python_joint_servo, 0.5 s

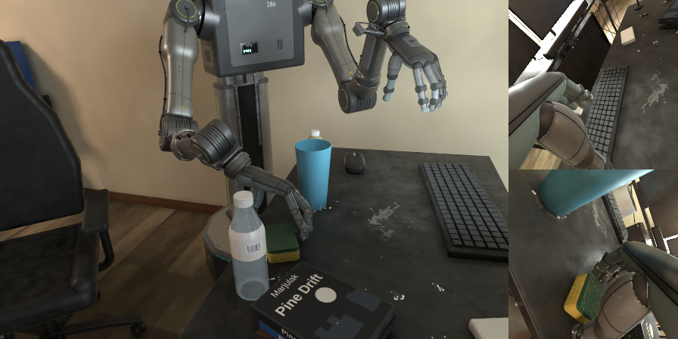R joints 34 20 75 48 -71 -74, 783 -284 25, 41 -11 -91, 33 94 4, 80, tips 18 6 148, 25 104 149, 5 105 149, -15 105 144, -32 104 131. L joints 46 -1 108 -4 -115 11, 695 137 232, 0 0 -100, -100 0 0, 114, tips 18 13 147, 25 -124 148, 5 -124 149, -15 -125 145, -33 -123 122. Torso joints 686. Camera 1368 -561 471, -85 34 -41, 40 91 -8
right.servo_j([0.597, 0.358, 1.301, 0.845, -1.245, -1.292])
right.gripper.move(0.080)
right.move_thumb(0.018, 0.006, 0.148)
right.move_index(0.025, 0.104, 0.149)
right.move_middle(0.005, 0.105, 0.149)
right.move_ring(-0.015, 0.105, 0.144)
right.move_little(-0.032, 0.104, 0.131)
left.servo_j([0.799, -0.010, 1.882, -0.078, -2.006, 0.192])
left.gripper.move(0.114)
left.move_thumb(0.018, 0.013, 0.147)
left.move_index(0.025, -0.124, 0.148)
left.move_middle(0.005, -0.124, 0.149)
left.move_ring(-0.015, -0.125, 0.145)
left.move_little(-0.033, -0.123, 0.122)
torso.move(0.686)

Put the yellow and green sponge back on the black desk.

right.servo_j([0.436, 0.286, 1.524, 0.666, -1.040, -1.415])
right.gripper.move(0.081)
right.move_index(0.025, 0.105, 0.149)
right.move_middle(0.005, 0.104, 0.149)
right.move_ring(-0.014, 0.106, 0.145)
right.move_little(-0.033, 0.107, 0.130)
left.servo_j([0.799, -0.010, 1.881, -0.079, -2.005, 0.191])
